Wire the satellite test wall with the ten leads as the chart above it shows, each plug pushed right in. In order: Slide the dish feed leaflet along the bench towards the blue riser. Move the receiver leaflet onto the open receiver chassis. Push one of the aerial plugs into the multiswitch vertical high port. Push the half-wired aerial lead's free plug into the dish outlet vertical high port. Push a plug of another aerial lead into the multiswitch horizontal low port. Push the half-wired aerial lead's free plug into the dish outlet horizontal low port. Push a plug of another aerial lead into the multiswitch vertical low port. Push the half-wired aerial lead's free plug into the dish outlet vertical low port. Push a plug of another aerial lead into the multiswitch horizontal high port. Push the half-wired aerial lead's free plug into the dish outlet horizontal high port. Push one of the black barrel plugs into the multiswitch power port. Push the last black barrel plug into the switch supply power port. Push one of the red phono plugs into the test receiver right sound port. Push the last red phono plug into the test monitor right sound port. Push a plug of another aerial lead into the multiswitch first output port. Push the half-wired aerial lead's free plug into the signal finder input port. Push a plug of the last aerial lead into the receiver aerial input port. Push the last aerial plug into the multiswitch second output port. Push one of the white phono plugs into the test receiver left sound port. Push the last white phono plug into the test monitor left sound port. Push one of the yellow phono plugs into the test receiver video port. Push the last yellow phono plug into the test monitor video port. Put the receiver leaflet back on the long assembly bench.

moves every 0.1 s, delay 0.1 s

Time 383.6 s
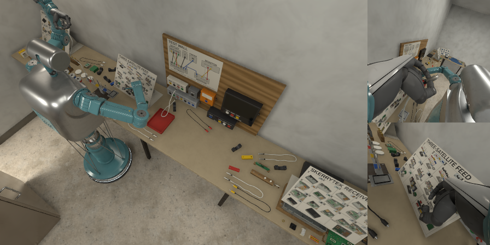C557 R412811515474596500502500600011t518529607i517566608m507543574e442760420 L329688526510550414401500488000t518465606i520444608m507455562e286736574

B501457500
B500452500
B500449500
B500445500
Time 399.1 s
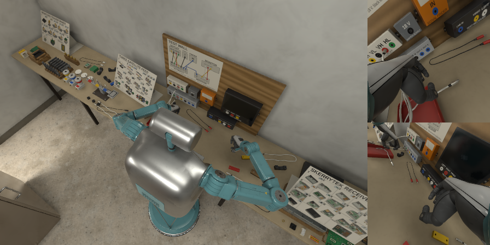C557 R581811403474596500502500600011t518529607i517566608m507543574e612760308 L490838477511599490443498418011t518471606i517435607m507457574e404789434

L503511500
L500504500
hold
hold
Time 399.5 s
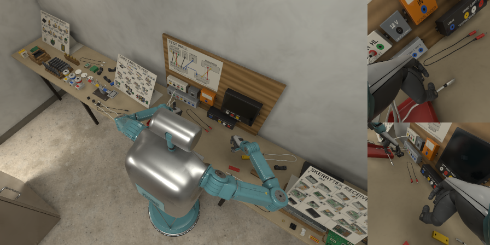C557 R581811403474596501502500600011t518529607i517566608m507543574e612760308 L492842477511599491440500420011t518471606i517435607m507457574e404790433

L503505496501497500500
L506511491501493501500
L509516485501489502500
L510519484502488503500e517521485
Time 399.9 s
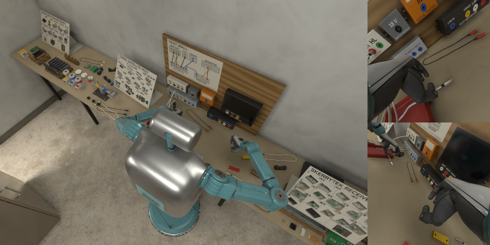C557 R581811403474596500502500600011t518529607i517566608m507543574e612760308 L493845475511599493446500416011t518471606i517435607m507457574e407795429

L508519488502491503500
L504515494t500498500i500502500
L501513498t500495500i500504500
L500510500
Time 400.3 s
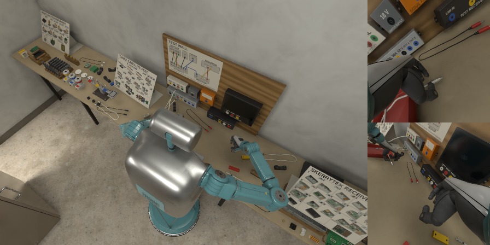C557 R581811403474596500502500600011t518529607i517566608m507543574e612760308 L496852471509600496455500411010t518471606i518435607m507457574e411799426

L500506500500499500500i501504500
L500503500i501504500
Lt500499500i501504500
L500500500t500498500i500504500
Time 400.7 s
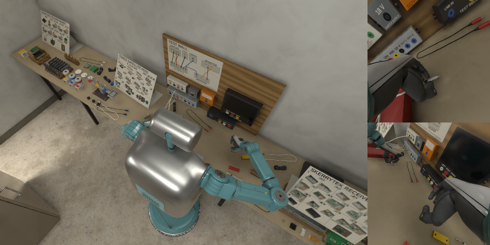C557 R581811403474596501502500600011t518529607i517566608m507543574e612760308 L496855470509600496455500411003t518466606i518440607m507457574e412800425

Lt500497500i500504500
Lt500498499i500503499
Lt501491494i502509494m500500498
Lt502484490i503515490m500500497
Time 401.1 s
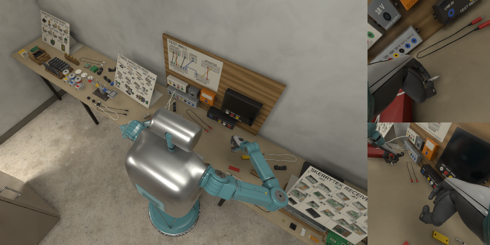C557 R581811403474596501502500600011t518529607i517566608m507543574e612760308 L496855470509600496455500411000t518465607i518443608m507457574e412800425

Lt502483489i503516489m500500497
Lt502482490i503517489m500500497
Lt501486492i502515491m500500497
L500498500t501490495i501511494m500500497
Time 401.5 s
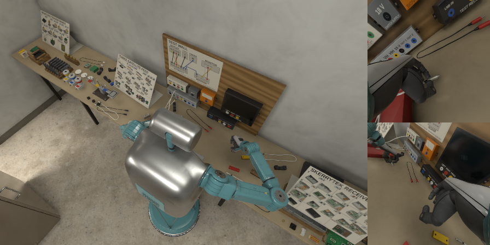C557 R581811403474596501502500600011t518529607i517566608m507543574e612760308 L496855470509600496455500411000t518464606i519443607m507457571e412800425

L500495500t501492496i501508495m500500497
L499489500m500500497
L497483500500498499500m500500497
L491477501501491497500
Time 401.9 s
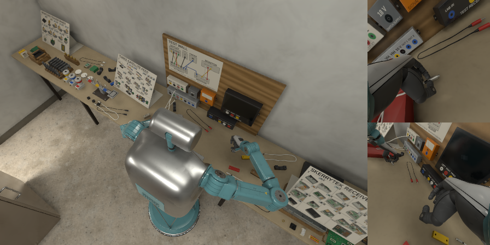C557 R581811403474596500502500600011t518529607i517566608m507543574e612760308 L496852470509600496456500410000t518464606i519443608m507457567e411799426

L485473502501484495500m500500497
L480469505502477493500i502509495m500499498
L477468509503471492500t501489494i502511493e493503487
L478469516505468492500t501487493i502513492m500499499e502507489
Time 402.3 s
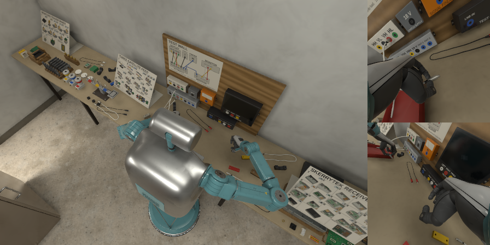C557 R581811403474596501502500600011t518529607i517566608m507543574e612760308 L490841472517599500476504403000t518464606i519443608m507457564e407799422

L481469522506467492500t501485492i502514491m500499499e513511493
L486470529507467493500t502484490i503516489e524513499
L491470535508468494500t502482489i503518488
L497472541509469496500
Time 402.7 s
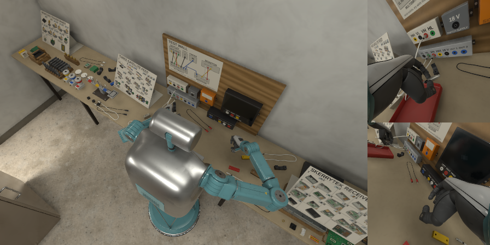C557 R581811403474596500502500600011t518529607i517566608m507543574e612760308 L482828481524595519525512404000t518464606i519443608m507455563e411803419

L502475545508470497500
L510481545506473498500
L516487542505476499500e555490527
L520493538503480500500e552485525
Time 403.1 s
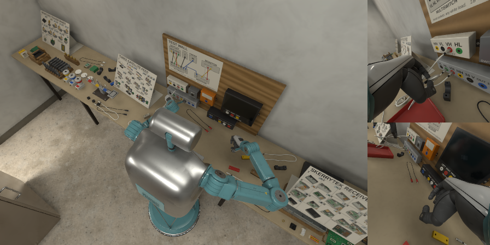C557 R581811403474596500502500600011t518529607i517566608m507543574e612760308 L482817500517591538564519425000t518464606i519444608m507455563e432805427

L521497532501484501500e548482521
L518499523500489501500
L512499515501493501500
L506499508501497500500
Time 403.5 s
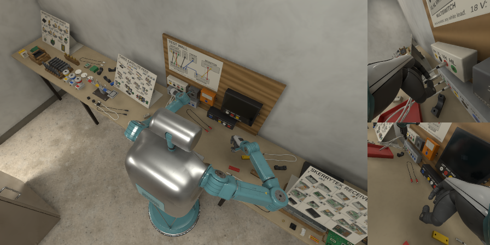C557 R581811403474596500502500600011t518529607i517566608m507543574e612760308 L489815514507590542580521444000t518464606i519444608m507455563e451798436

Lt502484490i504516489
Lt501488493i503512492m500499499
Lt501492495i502509494
Lt501493496i502508495
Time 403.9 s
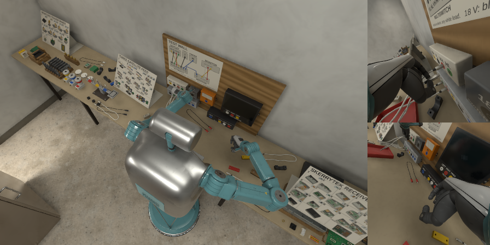C557 R581811403474596501502500600011t518529607i517566608m507543574e612760308 L491815516506590543582521446000t518464606i518444608m507455562e454797437

hold
L502501502498499501500t500492496m500501501
L505501506495498503500
L508501508494497504500
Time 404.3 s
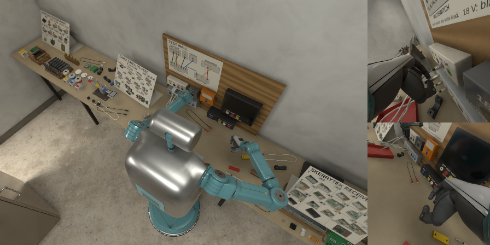C557 R581811403474596501502500600011t518529607i517566608m507543574e612760308 L491815517504591542582521446000t518464606i519444608m507455562e455796437

L509501508493497505500
L506501505495498504500
L502500502498499501500t501491496i501509494
Lt501492496i501508494
